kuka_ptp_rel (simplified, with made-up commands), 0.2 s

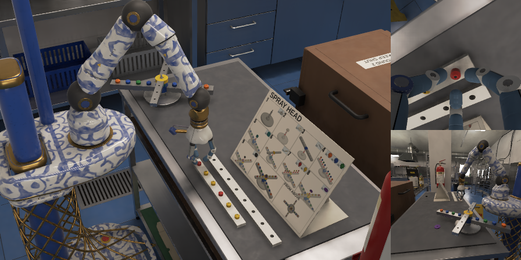R joints 11 30 -27 120 24 34 -85, 385 -218 53, 0 0 -100, 87 50 0, 27, tips 0 -22 147, 19 11 147, -18 11 146. Torso joints 578. Base. Camera -191 -1420 1206, 34 72 -61, 91 -43 0

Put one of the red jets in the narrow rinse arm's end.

PTP_REL {A1 0.93, A2 1.44, A3 1.14, A4 -0.09, A5 0.97, A6 -1.33, A7 -0.75}
GRIP(27.1)
